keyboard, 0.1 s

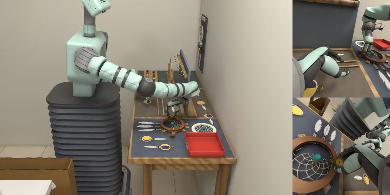R 146 761 1382, 0 100 0, -91 0 42, 17, tips 12 23 104, 21 54 106, 5 53 105. L 31 723 1525, 18 67 -72, -97 0 -24, 15, tips 13 -20 104, 13 -58 105, 5 -36 62. Base. Camera 798, 0 42 91, 100 0 0

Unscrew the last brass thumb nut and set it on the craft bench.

R> f1 e7 x1 thumb 0 -3 0 index 0 2 0 middle 0 2 0
